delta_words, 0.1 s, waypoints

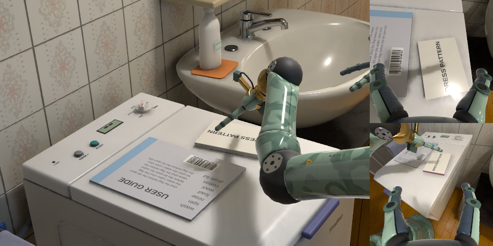R 308 551 1142, -88 47 -1, 4 10 99, 83, tips 0 -50 96, 0 49 97. L 72 618 1134, -53 73 43, 61 -2 79, 83, tips 0 66 85, 0 -66 86. Camera 701, -2 49 87, 100 5 0

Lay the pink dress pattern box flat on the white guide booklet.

R near 1 tipaway 0 L right 6 down 35 away 32 tipnear 4 ccw 9 tipright 4t500500500i500500501
